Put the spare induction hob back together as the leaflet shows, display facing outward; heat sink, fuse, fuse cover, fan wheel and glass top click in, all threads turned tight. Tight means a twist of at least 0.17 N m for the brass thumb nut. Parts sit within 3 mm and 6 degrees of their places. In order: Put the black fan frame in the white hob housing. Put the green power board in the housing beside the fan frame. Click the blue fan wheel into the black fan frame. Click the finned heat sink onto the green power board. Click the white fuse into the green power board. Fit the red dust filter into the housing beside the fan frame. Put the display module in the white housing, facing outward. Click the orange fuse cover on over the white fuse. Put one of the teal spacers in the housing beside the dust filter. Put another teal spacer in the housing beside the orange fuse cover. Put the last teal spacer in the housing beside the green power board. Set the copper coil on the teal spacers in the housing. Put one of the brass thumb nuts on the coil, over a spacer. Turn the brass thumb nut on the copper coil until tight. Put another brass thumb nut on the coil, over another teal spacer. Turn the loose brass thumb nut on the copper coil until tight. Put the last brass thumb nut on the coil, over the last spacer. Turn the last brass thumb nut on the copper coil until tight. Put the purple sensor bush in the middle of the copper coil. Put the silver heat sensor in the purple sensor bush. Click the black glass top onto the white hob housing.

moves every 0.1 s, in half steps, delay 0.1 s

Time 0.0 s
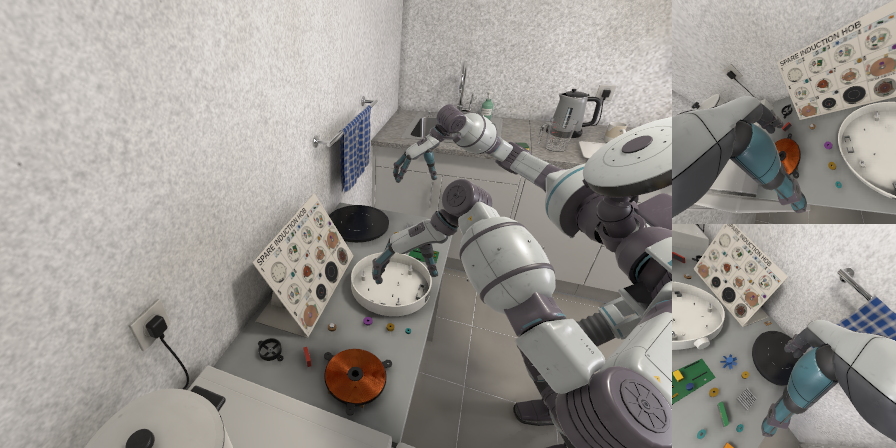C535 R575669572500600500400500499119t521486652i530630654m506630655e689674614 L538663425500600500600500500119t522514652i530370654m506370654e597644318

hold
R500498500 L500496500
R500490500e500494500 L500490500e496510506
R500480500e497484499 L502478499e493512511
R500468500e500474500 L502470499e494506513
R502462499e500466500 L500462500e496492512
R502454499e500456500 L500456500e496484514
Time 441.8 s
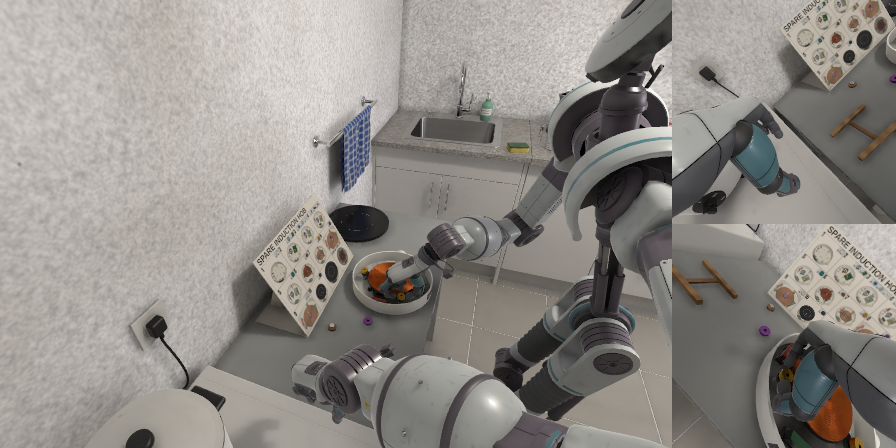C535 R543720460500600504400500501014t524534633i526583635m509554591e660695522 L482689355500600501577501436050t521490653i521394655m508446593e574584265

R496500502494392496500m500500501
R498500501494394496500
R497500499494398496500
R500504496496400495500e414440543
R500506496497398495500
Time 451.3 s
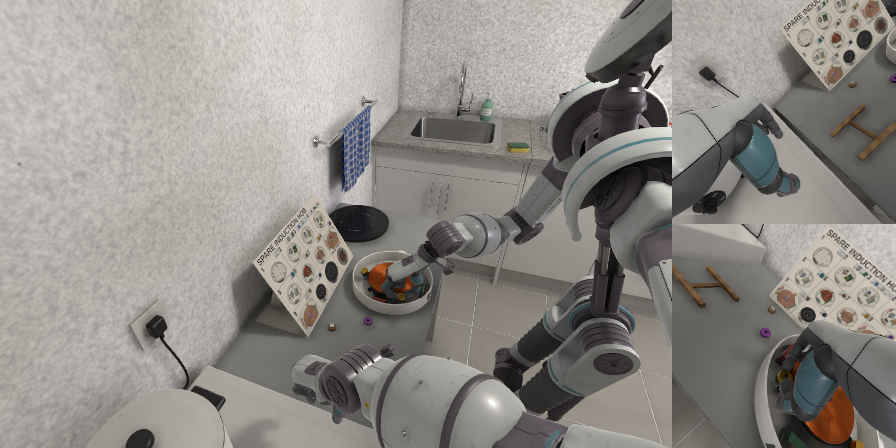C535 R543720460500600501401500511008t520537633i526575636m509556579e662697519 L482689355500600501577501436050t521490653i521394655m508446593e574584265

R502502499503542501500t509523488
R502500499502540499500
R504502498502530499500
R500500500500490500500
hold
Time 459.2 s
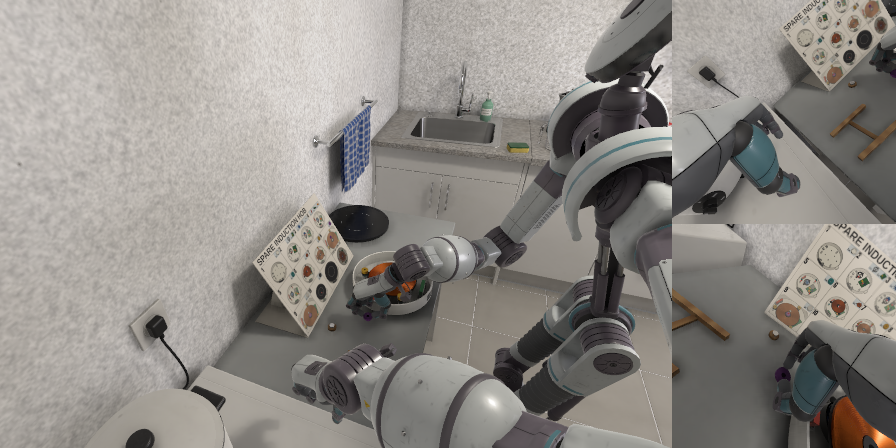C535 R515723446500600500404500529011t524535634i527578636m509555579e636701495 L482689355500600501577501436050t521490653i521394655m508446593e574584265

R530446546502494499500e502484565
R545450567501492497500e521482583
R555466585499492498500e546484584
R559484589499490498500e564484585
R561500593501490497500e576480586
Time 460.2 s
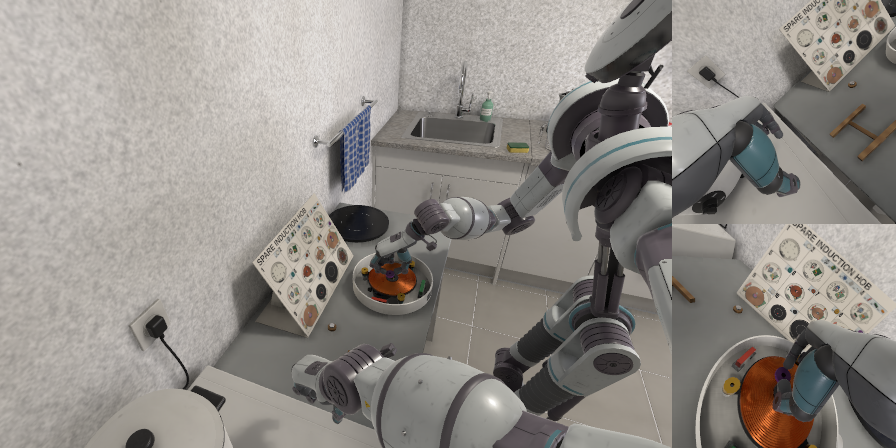C535 R537710480500600501401500516011t524535634i527578636m509556578e659691530 L482689355500600501577501436050t521490653i521394655m508446593e574584265

R508518518
R503522505
R500516500
R500506500
hold
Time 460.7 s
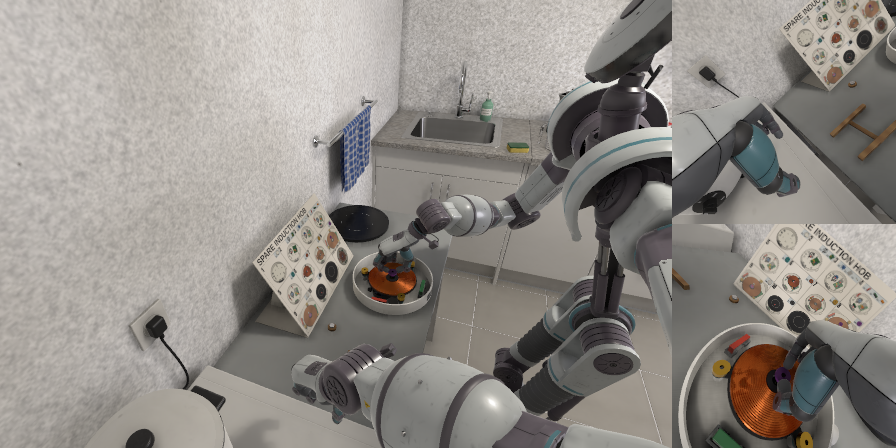C535 R539714485500600501401500515011t524535634i527578636m509556578e664690533 L482689355500600501577501436050t521490653i521394655m508446593e574584265

hold
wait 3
R500502500500498500500
R500508500
R501512502499500503500
R501512502497500504500
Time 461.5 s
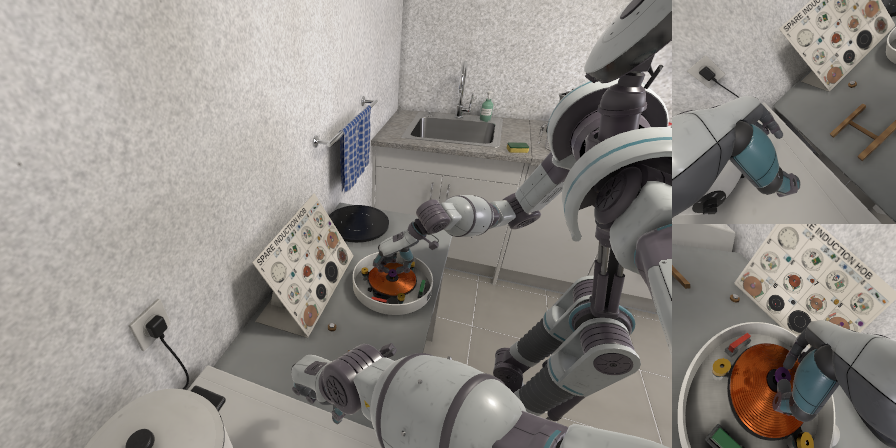C535 R539715485500600501401500515011t524535634i527578636m509556578e664689534 L482689355500600501577500436050t521490653i521394655m508446593e574584265

R501510502497500504500
R501508502
R500506500
hold
R500502500
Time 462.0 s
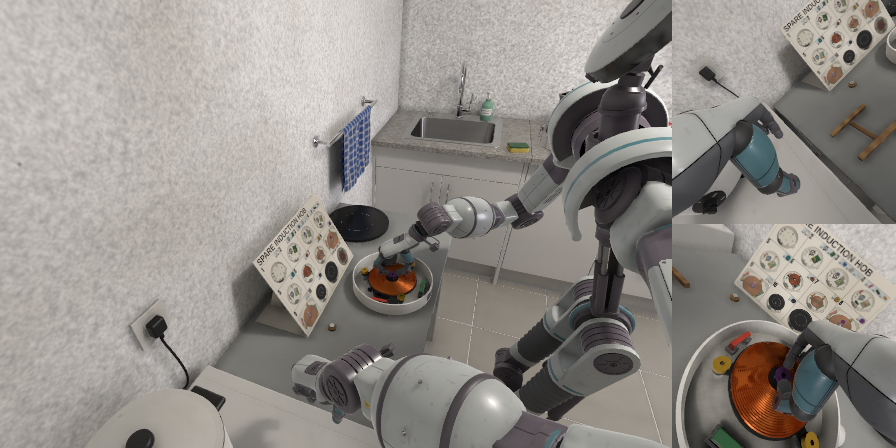C535 R539717485498600500401498515011t524535634i527578636m509556578e667689533 L482689355500600501577501436050t521490653i521394655m508446593e574584265

R500504500
hold
R500502500
R500504500
R500506500
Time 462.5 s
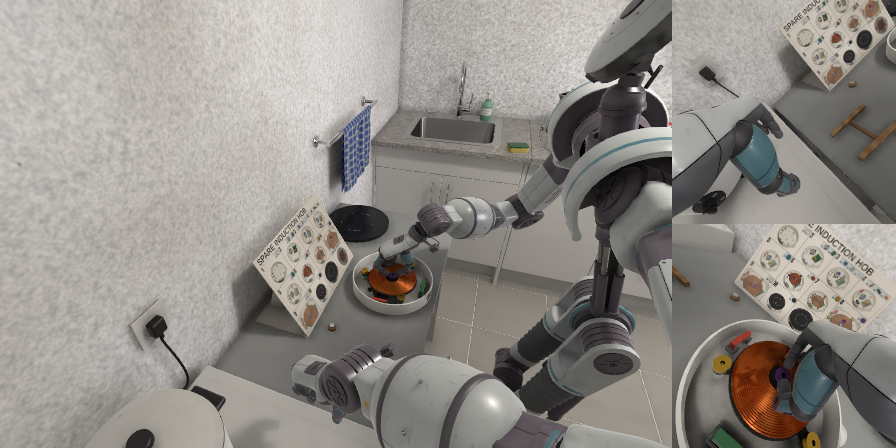C535 R539718485498600500401498515011t524535634i527578636m509556578e667690533 L482689355500600501577501436050t521490653i521394655m508446593e574584265

R500506500
R500506500
R500506500
R500506500
R500508500
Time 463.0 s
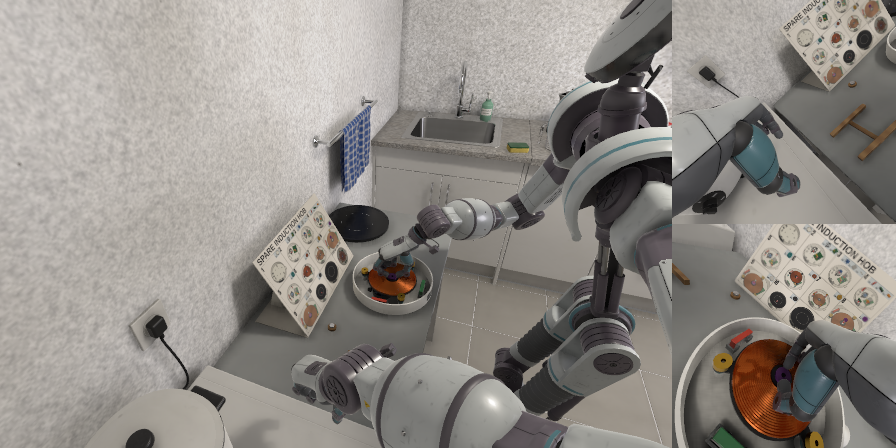C535 R539719485498600500401498515011t524535634i527578636m509556578e668690533 L482689355500600501577500436050t521490653i521394655m508446593e574584265

R500500500
hold
hold
hold
hold
hold
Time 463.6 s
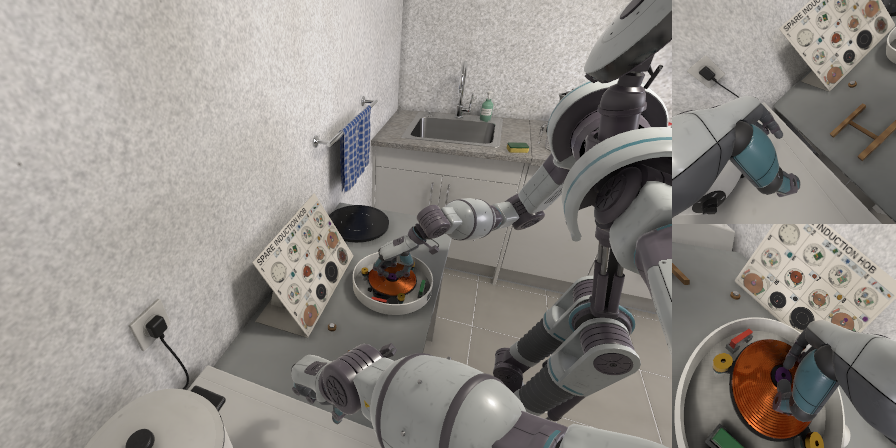C535 R539720485498600500401498515011t524535634i527578636m509556578e668690533 L482689355500600501577500436050t521490653i521394655m508446593e574584265

Rt501505498i501494497
Rt500502499i500497499
R500498500t500499500i500500501
Ri500501500
Rt500499500
Rt500497500i499505499m500499504
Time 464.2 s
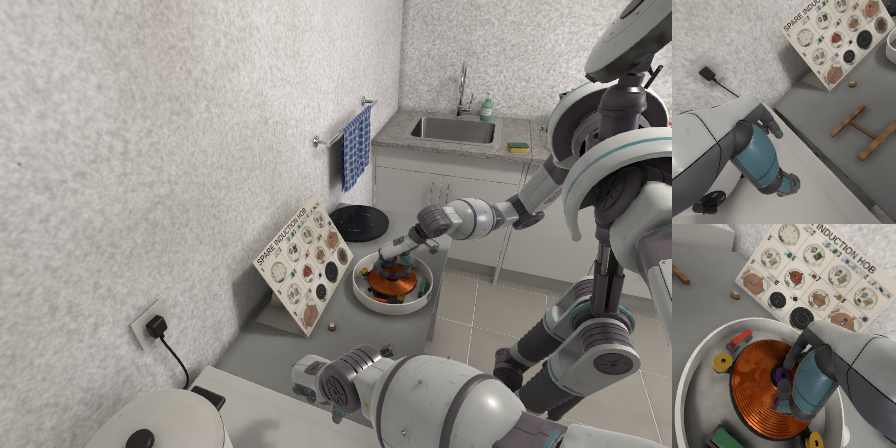C535 R539719485498600500401498515011t524535634i526577636m509556578e667690533 L482689355500600501577500436050t521490653i521394655m508446593e574584265

Rt500494500i499508500m500500507
R500498500i499508500m500500507
R500494500t500498500m500500508
R500486500m500500507
R500478500m500499505
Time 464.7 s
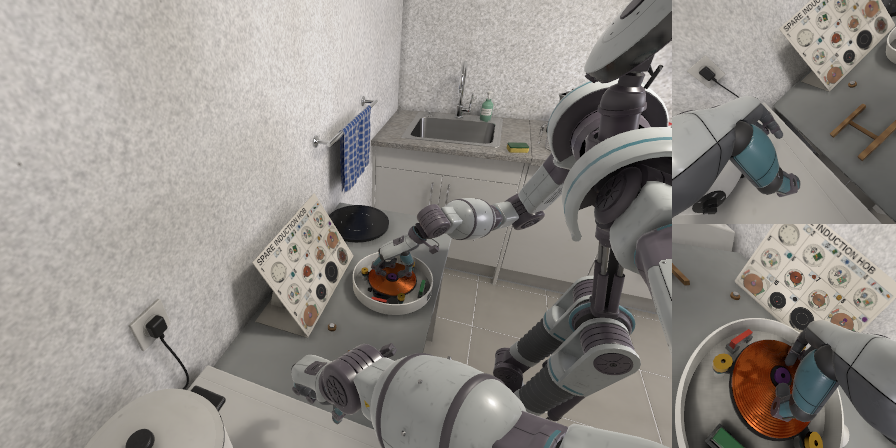C535 R539719485498600500401498515022t524528634i525587635m509555587e667690533 L482689355500600501577500436050t521490653i521394655m508446593e574584265

R500476500
R500480500m500500501
R500488500
hold
hold
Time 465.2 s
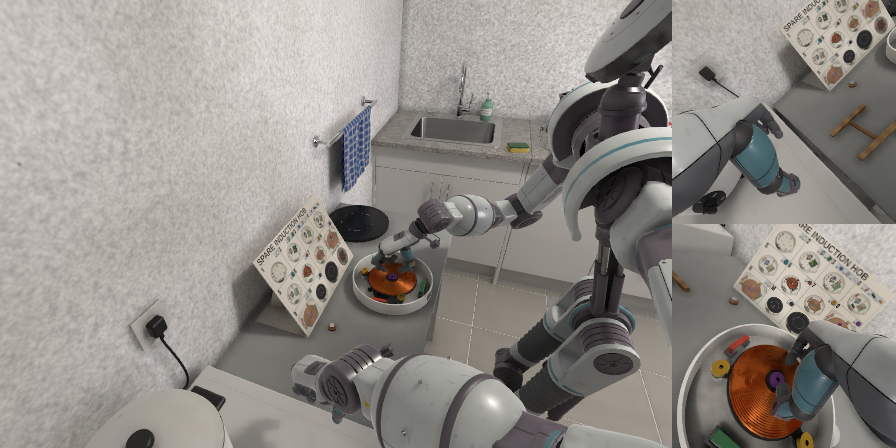C535 R539714485498600500401498515021t524529634i525587635m509554592e666689534 L482689355500600501577501436050t521490653i521394655m508446593e574584265

hold
R488498488500496500500t500504500i500496500
R470498474500494500500t500505500i501495500
R447498457500490500500
R429500443502486499500i500498500
R419500436501484497500t500501500
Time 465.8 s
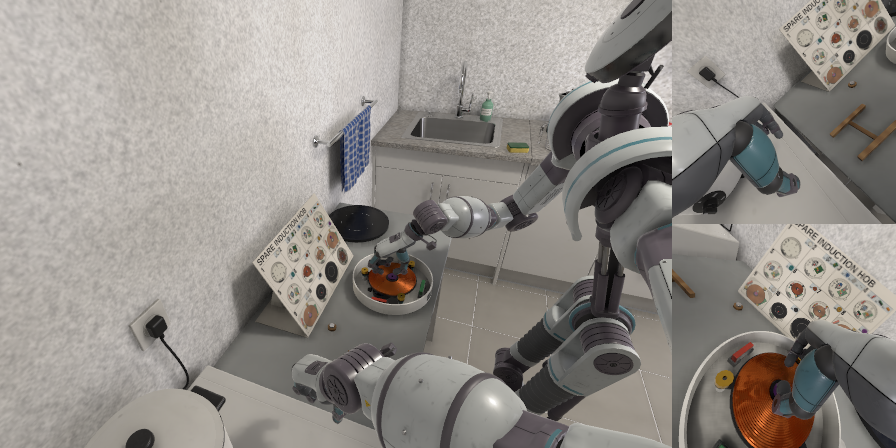C535 R534713481498600500401498511015t524533634i526583635m509554592e659691531 L482689355500600501577500436050t521490653i521394655m508446593e574584265

R416500438499484498500t500499499i500497499
R416500438498484501500t500499500i500499500e407498466
R418500437500484500500e411494466
R418502437500486500500t500501500i500501500e413492461
R418502433498486501500
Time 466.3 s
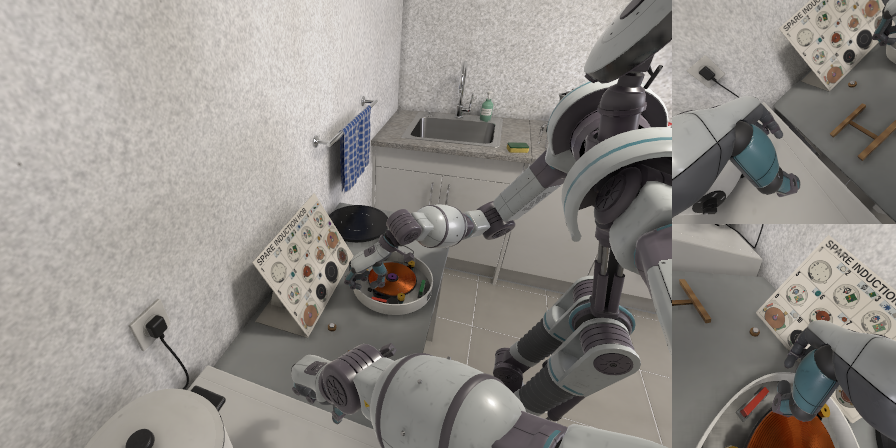C535 R512714464500600500400500496014t524533633i526581635m509554592e634692521 L482689355500600501577500436050t521490653i521394655m508446593e574584265

R419506432499486503500
R422506433501484502500
R432508439500486500500
R442508448498486501500
R459508464498490501500
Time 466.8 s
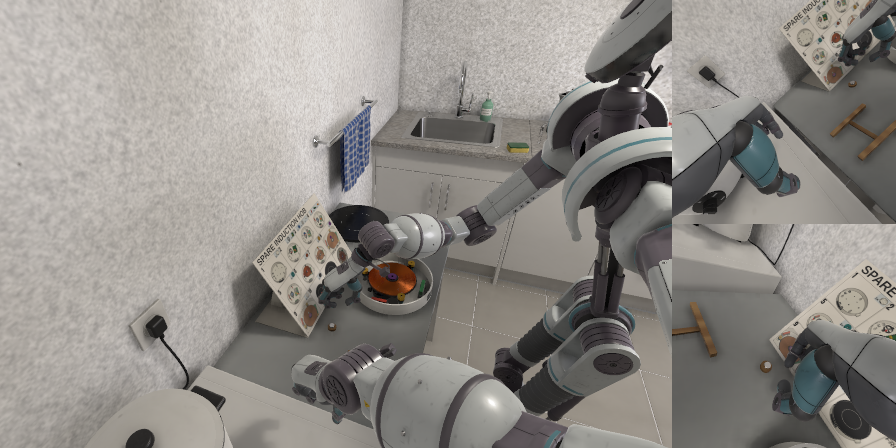C535 R494715449500600501401501484013t524534633i526582635m509554592e613688509 L482689355500600501577500436050t521490653i521394655m508446593e574584265

R472506478499494503500
R489504490
hold
R500500500
R500500500
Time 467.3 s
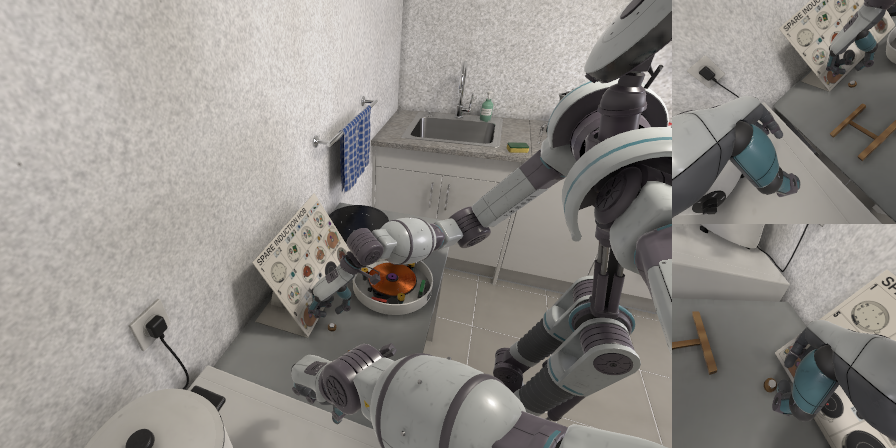C535 R486716442500600500402500478013t524534633i526582635m509554592e608686505 L482689355500600501577500436050t521490653i521394655m508446593e574584265

hold
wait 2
R498516501500498500500
R498532501
R498546501
R498546501
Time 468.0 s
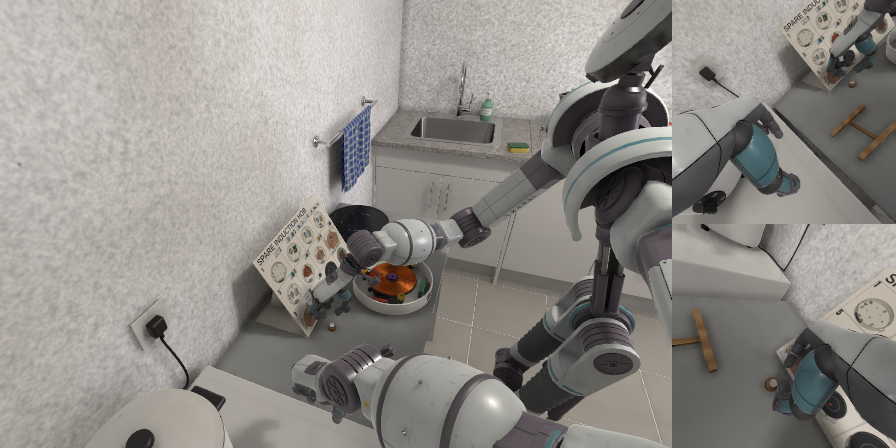C535 R486719442500600500403500477013t524534633i526582635m509554592e608687505 L482689355500600501577500436050t521490653i521394655m508446593e574584265

R500540500500500500500
R500532500
R500522500
R500516500
hold
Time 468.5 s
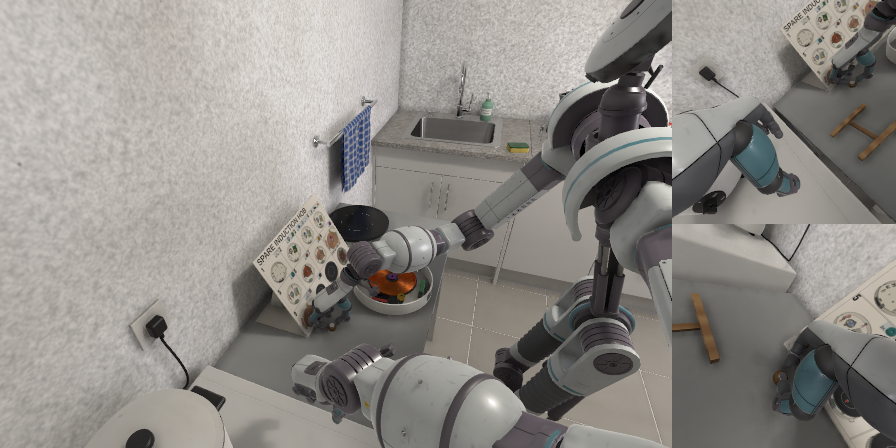C535 R485729442500600500403500477013t524534633i526582635m509554592e610688504 L482689355500600501577500436050t521490653i521394655m508446593e574584265

R500504500
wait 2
Rt500503500i500497500
Rt500505500i500495500
hold
Ri501495500
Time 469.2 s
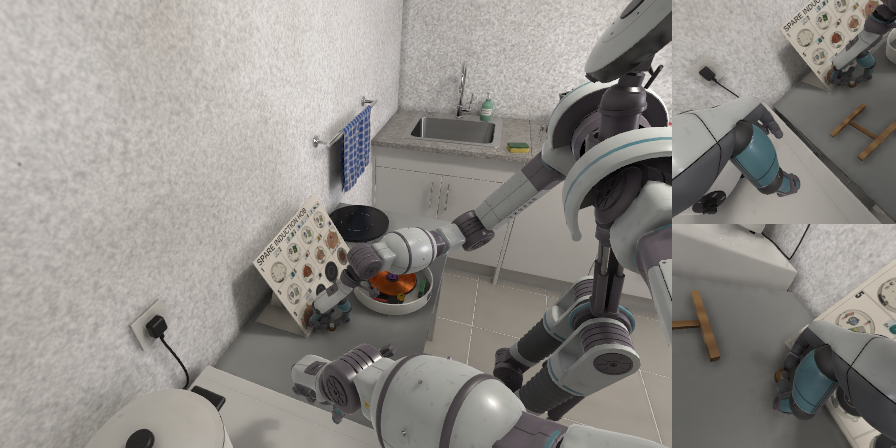C535 R485730442500600500403500477009t524537633i526579635m509554592e611689503 L482689355500600501577500436050t521490653i521394655m508446593e574584265

Ri501495500
Rt500501500i501495500
Rt500503500i500495500
Rt500504500i500495500
Rt500501499i500500499
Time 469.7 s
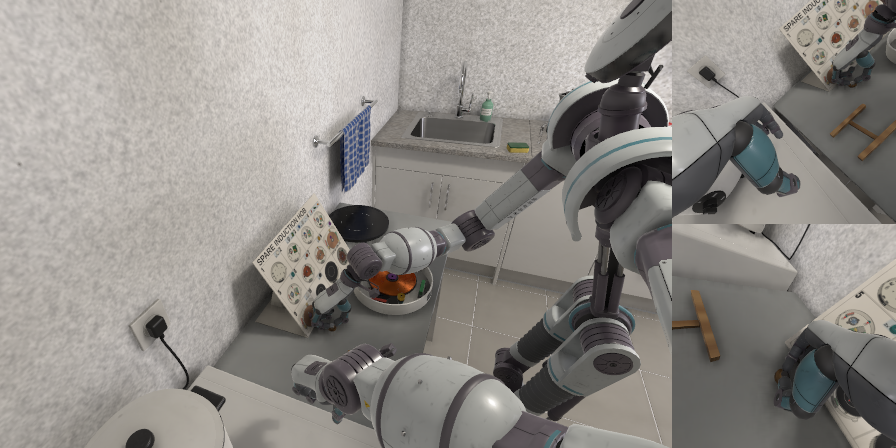C535 R485730442500600500403500477003t524540633i527572635m509554592e611689503 L482689355500600501577500436050t521490653i521394655m508446593e574584265

Rt500502498i500498498m500500498
Rm500499496
Rt500503499i500497499
Rm500500496
Rt501504499i501496499m500500496
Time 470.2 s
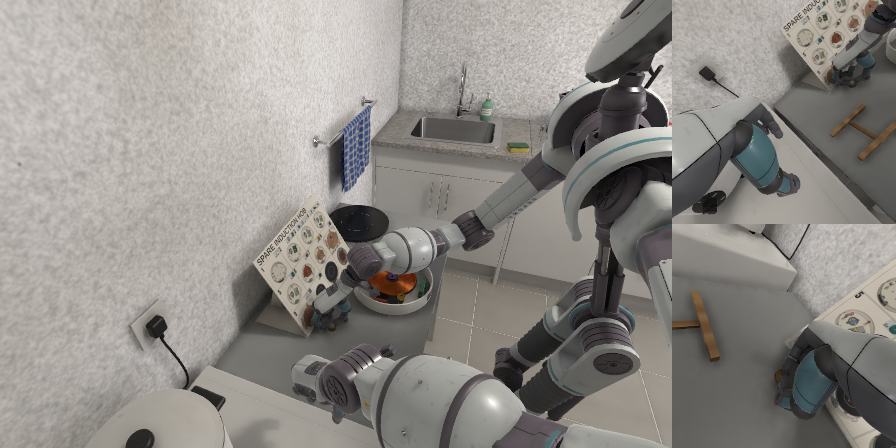C535 R485730442500600500403500477001t524541632i527571635m509554590e610689503 L482689355500600501577500436050t521490653i521394655m508446593e574584265

Rm500500496
R500500500t501505499i501495498m500500496
R500496500
R500490500t501506498i501494497m500500497e494496507
R500484500m500501497
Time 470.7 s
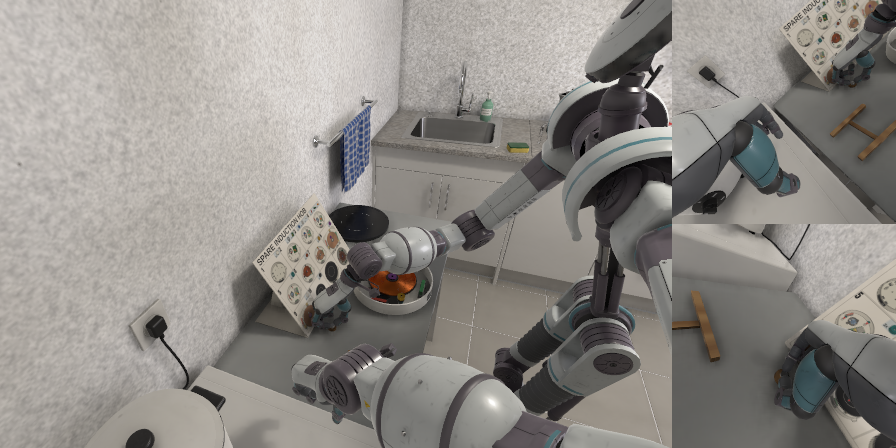C535 R485729442500600500403500477001t524541633i527571635m509554583e610689503 L482689355500600501577500436050t521490653i521394655m508446593e574584265

R500474500
R500462500
R502454504m500501498
R511456510
R527462520500502500500
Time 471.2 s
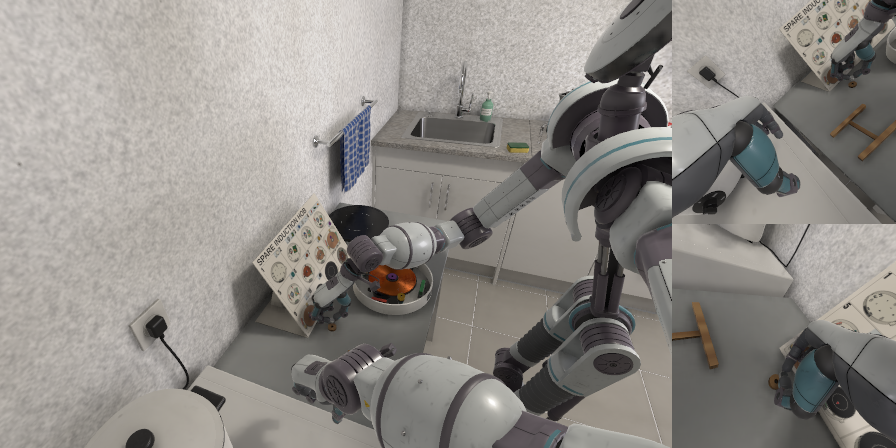C535 R486722442500600500403500477001t524541633i527571635m509555580e609687505 L482689355500600501577501436050t521490653i521394655m508446593e574584265

R550468536499504498500
R567474553499504498500
R575478566502506499500
R580482573502506499500e573502565
R583486574501506497500
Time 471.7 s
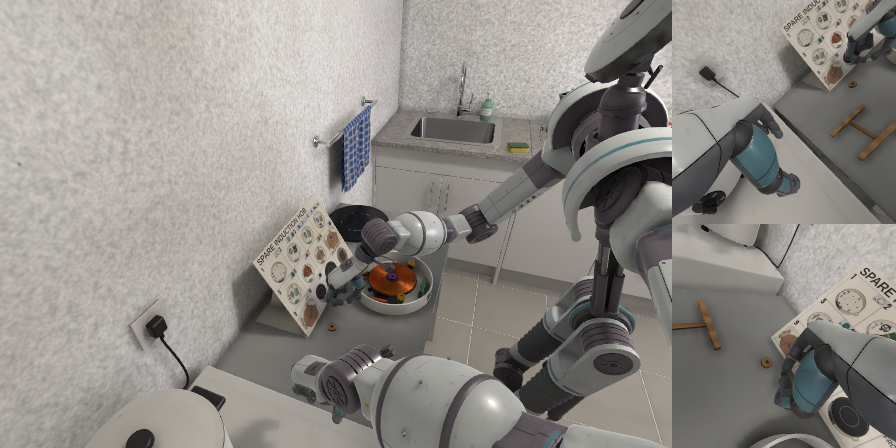C535 R496714451500600500402500480002t524541633i527571635m509556578e620689515 L482689355500600501577501436050t521490653i521394655m508446593e574584265

R584490576501506497500
R585494573501506497500
R586494570499506498500
R587494568499506498500
R582496561501506497500
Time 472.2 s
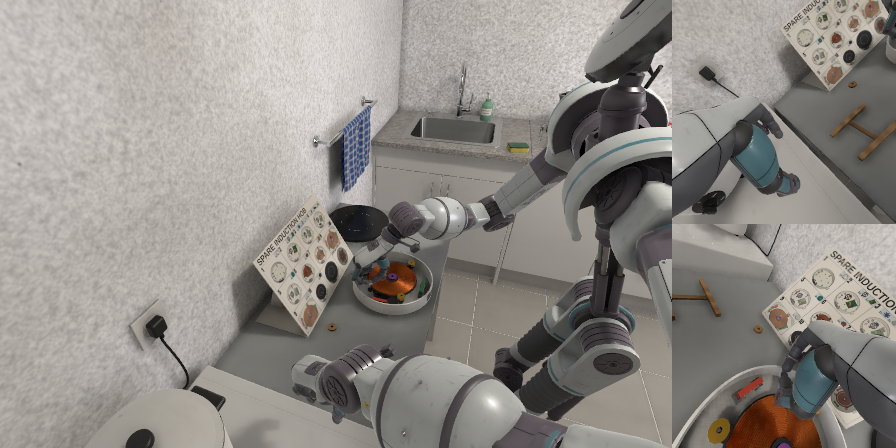C535 R518711469500600501401500485002t524541633i527571635m509556578e641688531 L482689355500600501577501436050t521490653i521394655m508446593e574584265

R571496553
R556498544
R539506532499502498500
R523514520
R512522507
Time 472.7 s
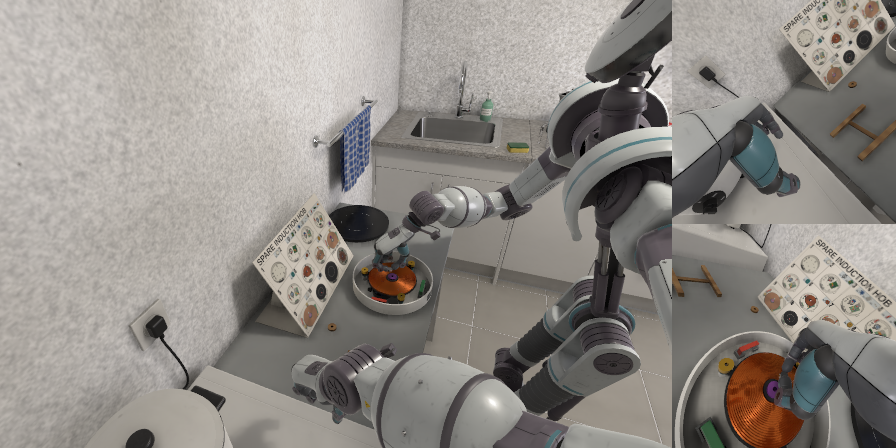C535 R537710484500600501401500489002t524541633i527571635m509556578e660684541 L482689355500600501577501436050t521490653i521394655m508446593e574584265

R504518503502500499500
R500510500
hold
hold
hold
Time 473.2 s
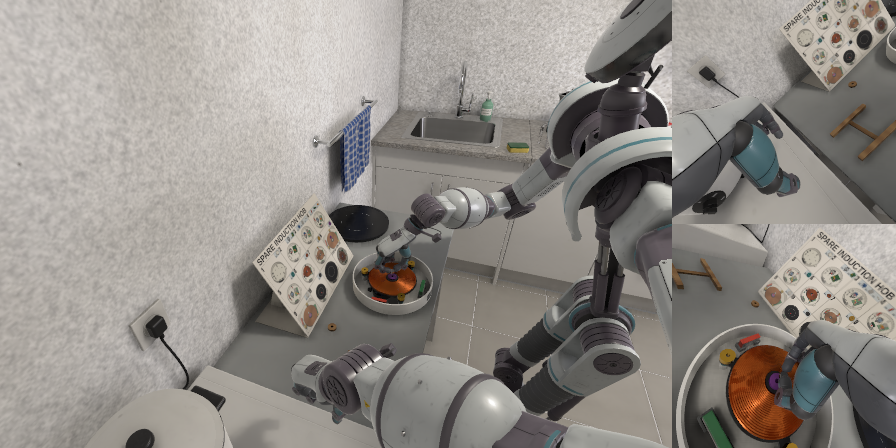C535 R538713485501600501401501490002t524541633i527571635m509556578e662684541 L482689355500600501577501436050t521490653i521394655m508446593e574584265

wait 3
R501504502497500495500
R501508502495500489500
R499510503497502488500
R498508501498502490500
R500504500497500495500
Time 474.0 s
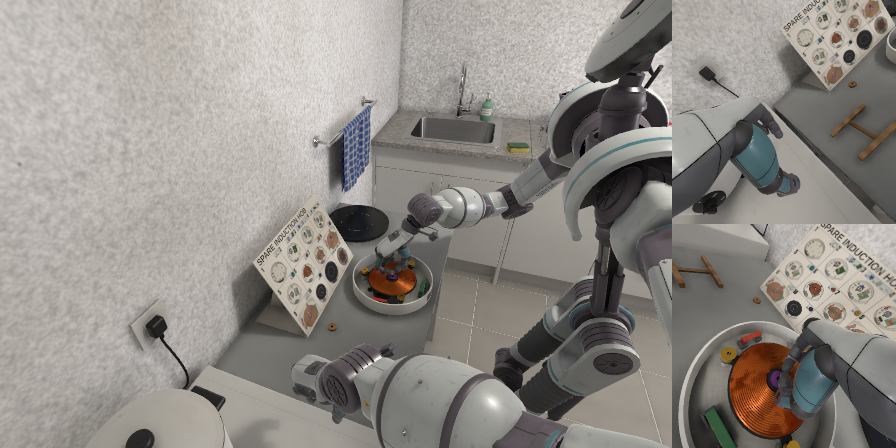C535 R539715485507600499401507490002t524541633i527571635m509556578e660684542 L482689355500600501577500436050t521490653i521394655m508446593e574584265

hold
hold
R500500500
hold
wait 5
R499502498501500497500
